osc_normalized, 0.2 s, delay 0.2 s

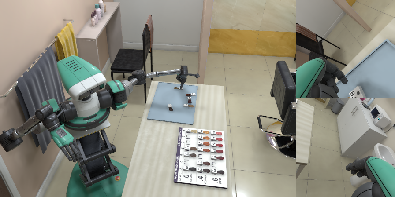R 502 -206 1171, 1 1 -100, 92 38 1, 96, tips 15 -12 123, 21 106 124, 4 106 125, -13 107 122, -28 104 102. L -21 784 885, -11 -14 -98, 77 -64 0, 29, tips 15 -16 124, 15 -77 126, 6 -43 74, -10 -40 66, -21 -39 60. Base. Camera 1506 -322 2191, -70 37 -61, 48 88 -2

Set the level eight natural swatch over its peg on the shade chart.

[0.000, 0.000, 0.000, 0.000, 0.000, 0.000, -1.00, 0.000, 0.000, 0.000, 0.000, 0.000, 0.000, 0.000, 0.000, 0.000, 0.000, 0.000, 0.000, 0.000, 0.000, 0.000, 0.009, -0.003, -0.090, 0.000, 0.001, 0.028, 0.54, -0.001, -0.031, -0.004, -0.006, 0.029, 0.000, 0.000, 0.000, 0.000, 0.000, 0.000, 0.000, 0.000, 0.000, 0.000, 0.000, 0.000, 0.000]
